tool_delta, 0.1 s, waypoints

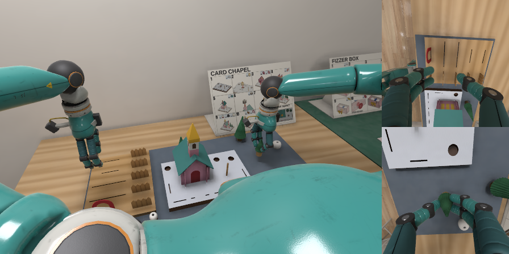R 247 518 603, 1 100 0, -24 0 97, 17, tips 0 -17 145, 12 17 147, -12 16 146. L -279 406 443, 0 100 0, -23 0 97, 43, tips 0 30 146, 12 -29 147, -12 -29 147. Base. Camera 1429, -1 58 82, 100 3 0

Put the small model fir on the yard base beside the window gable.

R579508442500501501486t500506498i500494498m500496498 L500500499500500500499t500500500i500500500m500500500 B499500500
